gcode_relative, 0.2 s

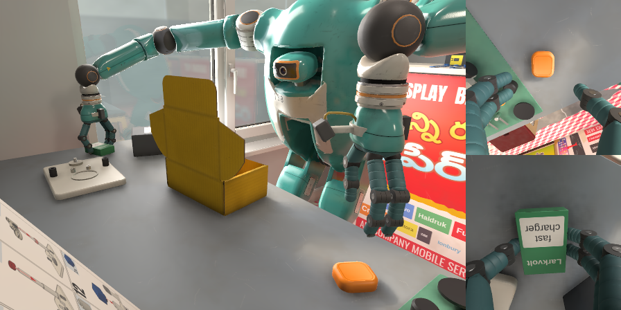R 507 -526 26, -2 -1 -100, -96 -28 3, 51, tips 0 -34 145, 12 34 147, -12 34 147. L 456 368 127, 0 0 -100, -65 -76 0, 77, tips 0 48 145, 12 -47 147, -12 -47 147. Base. Camera 868 538 344, -64 -70 -32, -74 68 0

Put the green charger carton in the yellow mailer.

T1 G91 G1 X0.0 Y-0.1 Z25.4 A0.0 B0.0 C0.0 S36.0
T2 G91 G1 X0.0 Y0.0 Z0.0 A0.0 B0.0 C0.0 S71.7
T2 M100 (thumb) 0.0 0.6 0.0
T2 M100 (index) 0.0 -0.8 0.0
T2 M100 (middle) 0.0 0.2 0.0
